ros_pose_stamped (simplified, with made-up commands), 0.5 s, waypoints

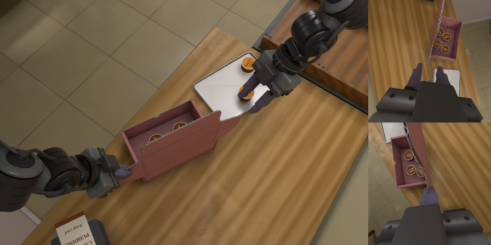R 476 -167 989, 1 49 -87, 100 -2 0, 2. L 482 171 1053, 1 -50 -87, -100 0 -1, 38. Base. Camera 708 -153 1721, -34 22 -91, 49 87 2
right_pose: {position: {x: 0.4763, y: -0.1671, z: 0.9893}, orientation: {x: -0.690, y: -0.679, z: -0.181, w: 0.177}}
right_gripper: {position: 0.0023}
left_pose: {position: {x: 0.4815, y: 0.1709, z: 1.0528}, orientation: {x: 0.683, y: -0.683, z: 0.184, w: 0.179}}
left_gripper: {position: 0.0377}
base: {forward: 0.0000, left: 0.0000, turn_left: 0.000}

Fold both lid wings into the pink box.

right_pose: {position: {x: 0.4759, y: -0.1674, z: 0.9891}, orientation: {x: -0.691, y: -0.677, z: -0.185, w: 0.174}}
right_gripper: {position: 0.0049}
left_pose: {position: {x: 0.4835, y: 0.1629, z: 1.0340}, orientation: {x: 0.683, y: -0.685, z: 0.182, w: 0.178}}
base: {forward: 0.0001, left: 0.0004, turn_left: -0.001}
